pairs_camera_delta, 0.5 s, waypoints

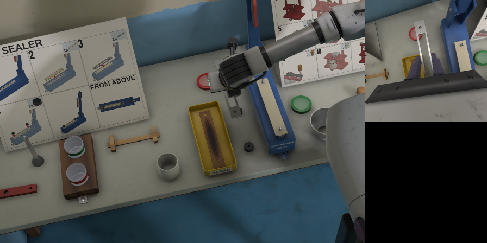R 120 -99 1632, -2 9 100, 98 -21 4, 27. Camera 1384, -10 -59 -80

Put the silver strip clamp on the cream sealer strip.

position x=+105 y=+25 z=-28 rotation rx=-0.2 ry=+0.3 rz=+0.0 grip=-27
